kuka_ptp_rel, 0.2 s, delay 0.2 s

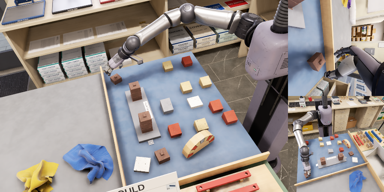R joints 103 40 55 59 -98 -34 -1, 698 -323 85, 18 -46 -87, 93 38 0, 60, tips 12 3 104, 20 75 106, 5 75 105, -9 34 56. Torso joints 750. Base. Camera 699 636 868, -10 -68 -73, -96 25 -10

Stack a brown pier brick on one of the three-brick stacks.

PTP_REL {A1 -0.14, A2 -0.08, A3 -0.14, A4 -0.06, A5 -0.05, A6 0.20, A7 0.17}
